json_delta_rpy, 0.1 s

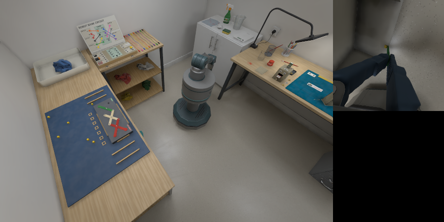R 95 -466 141, 25 -1 -97, -97 1 -25, 2. Base. Camera -376 1094 1778, 34 -45 -83, -82 -57 -2

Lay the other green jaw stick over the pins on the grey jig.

{"arm": {"position": {"x": 2.2, "y": 0.0, "z": 0.0}, "grip": 0.00}}
